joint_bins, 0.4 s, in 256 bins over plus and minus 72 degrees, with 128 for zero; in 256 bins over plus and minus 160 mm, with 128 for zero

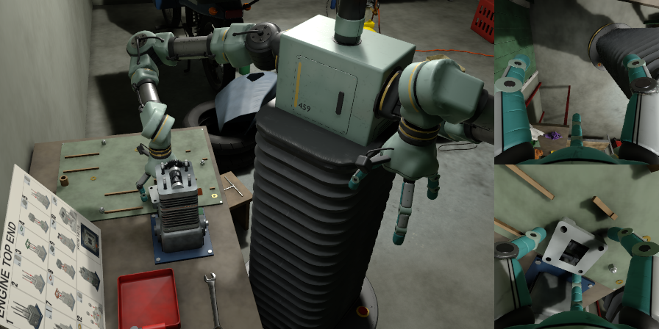R joints 59 70 -88 126 -141 89 64, 335 -339 18, 0 0 -100, -85 52 0, 102, tips 0 -59 146, 51 30 147, -51 29 147. L joints 126 63 -91 123 -109 135 -76, 338 301 387, 0 0 -100, 0 -100 0, 142, tips 0 82 147, 71 -41 147, -71 -41 147. Torso joints 380. Base. Camera 993 471 971, -61 -47 -63, -63 77 3

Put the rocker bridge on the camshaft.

128 128 128 128 128 128 128 158 128 131 128 124 125 128 131 126 128 128 128 128 128 128 128 128 255 128 128 128 128 128 128 128 128 128 128 128 128 128
